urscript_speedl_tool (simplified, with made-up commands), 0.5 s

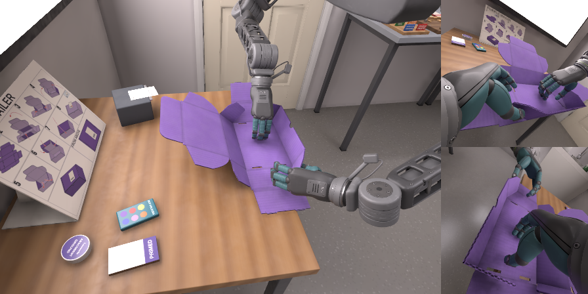R 146 524 638, 1 100 10, -2 10 -99, 52, tips 15 13 124, 21 79 125, 4 80 125, -12 81 122. L 194 497 451, -13 51 85, 99 8 10, 54, tips 14 -11 124, 21 -80 126, 4 -80 126, -12 -81 122. Base. Camera 1275, 2 69 72, 100 -2 0

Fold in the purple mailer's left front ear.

right: speedl(in_tool([0.000, 0.000, 0.000, 0.00, 0.00, 0.00]), a=5)
right: rq_move(92)
right: set_thumb([0.000, 0.000, 0.000])
right: set_index([0.000, 0.002, 0.000])
right: set_middle([0.000, 0.000, 0.000])
right: set_ring([0.000, 0.000, 0.000])
left: speedl(in_tool([0.072, -0.019, 0.120, 0.00, 0.00, 0.24]), a=5)
left: rq_move(121)
left: set_thumb([0.002, -0.002, 0.000])
left: set_index([0.000, 0.000, 0.000])
left: set_middle([0.000, 0.000, 0.000])
left: set_ring([0.000, 0.000, 0.000])
set_base([0.000, 0.000, 0.000])
